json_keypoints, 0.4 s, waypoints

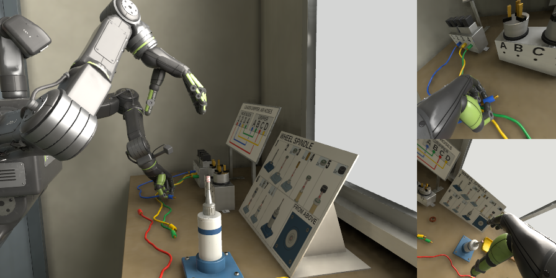R 431 -263 368, 0 0 -100, 100 0 0, 96, tips 15 -12 123, 21 106 124, 4 106 125, -13 107 122, -28 104 102. L 439 171 18, 13 -25 -96, -54 -83 14, 1, tips 18 -34 106, 18 -57 108, 6 -44 70, -9 -40 62, -21 -40 56. Base. Camera 352 -1050 418, 19 97 -15, 98 -20 -3
{"right": {"points": [431.0, -263.4, 488.0, 372.8, -263.3, 368.1, 488.8, -263.5, 368.0], "thumb": [14.9, -12.0, 123.1], "index": [21.1, 105.6, 124.2], "middle": [3.9, 106.3, 125.3], "ring": [-12.6, 106.7, 121.6], "little": [-28.2, 104.4, 102.2]}, "left": {"points": [422.9, 201.0, 133.5, 433.0, 162.5, 19.8, 444.3, 180.0, 16.8], "thumb": [17.5, -34.0, 106.0], "index": [18.5, -56.7, 107.8], "middle": [6.3, -43.5, 69.9], "ring": [-9.4, -40.2, 61.9], "little": [-20.9, -39.5, 56.0]}, "base": [0.0, 0.0, 0.000]}

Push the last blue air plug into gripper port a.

{"right": {"points": [430.8, -263.8, 487.8, 372.6, -263.7, 368.0, 488.6, -263.9, 367.7]}, "left": {"points": [457.2, 200.3, 181.3, 474.5, 170.2, 66.0, 480.5, 189.1, 63.7], "thumb": [18.4, -45.5, 100.4], "index": [20.6, -45.2, 101.0], "middle": [6.3, -43.5, 65.9], "ring": [-10.4, -40.1, 57.5], "little": [-21.1, -40.6, 53.2]}, "base": [0.2, 0.0, 0.000]}
